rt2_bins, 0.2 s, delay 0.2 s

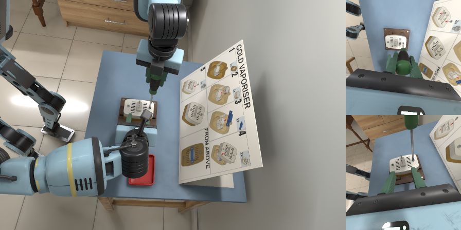R 569 47 93, -30 76 -58, 93 36 0, 42. L 580 122 220, 0 0 -100, 98 21 0, 29. Camera 689 -266 758, -3 49 -87, 91 38 18

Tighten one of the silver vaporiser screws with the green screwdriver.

0 128 128 128 128 128 128 158 129 127 128 127 128 39 254
